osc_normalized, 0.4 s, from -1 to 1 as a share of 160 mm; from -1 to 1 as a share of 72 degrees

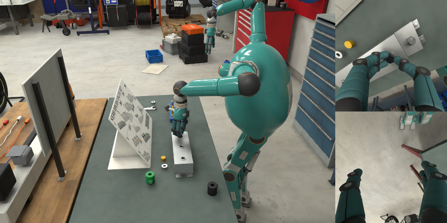R 324 -298 257, 0 0 -100, 0 100 0, 126, tips 0 -75 146, 12 74 147, -12 74 147. L 253 506 79, 3 1 -100, -19 -98 -2, 10, tips 0 14 145, 12 -12 146, -12 -14 146. Base. Camera -147 1553 830, 35 -80 -49, -92 -38 -4

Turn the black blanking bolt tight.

[0.000, 0.000, 0.000, 0.000, 0.000, 0.000, -1.00, 0.000, 0.000, 0.000, 0.000, 0.000, 0.000, 0.000, 0.000, 0.000, -0.007, 0.005, -0.002, 0.005, -0.006, -0.677, 1.00, 0.000, 0.000, 0.000, 0.000, 0.000, 0.000, 0.000, 0.000, 0.000, 0.000, 0.000, 0.000]
